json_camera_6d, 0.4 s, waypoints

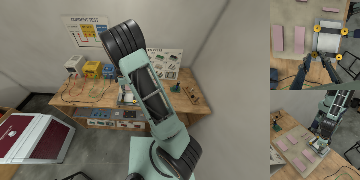R -101 5 788, 0 62 78, 30 75 -59, 34. Base. Camera 692, 0 -63 -78
{"arm": {"position": [-0.101, 0.005, 0.788], "rotation": [0.955, -0.232, 0.187, 0.298, 0.746, -0.595], "gripper": 0.034}, "base": [0.000, 0.000, 0.000]}

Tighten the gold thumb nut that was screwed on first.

{"arm": {"position": [-0.100, 0.005, 0.788], "rotation": [0.955, -0.230, 0.187, 0.296, 0.748, -0.594], "gripper": 0.013}, "base": [0.000, 0.000, 0.000]}
